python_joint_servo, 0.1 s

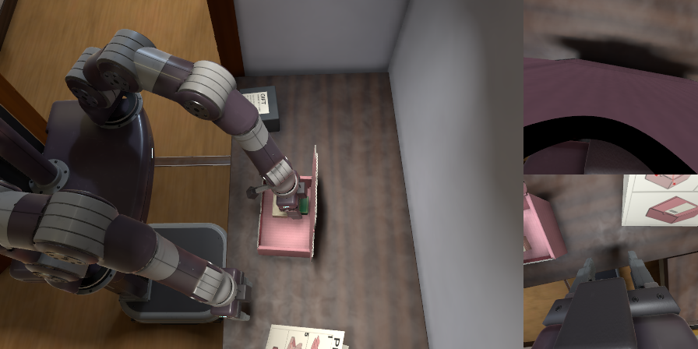R joints 11 -14 80 92 16 7 -23, 364 -241 122, 25 -1 -97, -7 -100 -1, 62. L joints -22 50 34 75 -29 9 46, 494 31 20, 23 -1 -97, -7 -100 0, 57. Torso joints 820. Base. Camera 468 -394 1119, -6 43 -90, 100 1 -6
right.servo_j([0.194, -0.241, 1.402, 1.610, 0.284, 0.125, -0.400])
right.gripper.move(0.062)
left.servo_j([-0.385, 0.866, 0.597, 1.317, -0.508, 0.154, 0.809])
left.gripper.move(0.057)
torso.move(0.820)
base.move(0.000, 0.000, 0.000)

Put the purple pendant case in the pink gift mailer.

right.servo_j([0.194, -0.240, 1.401, 1.609, 0.284, 0.126, -0.399])
left.servo_j([-0.384, 0.871, 0.586, 1.323, -0.498, 0.154, 0.798])
left.gripper.move(0.063)
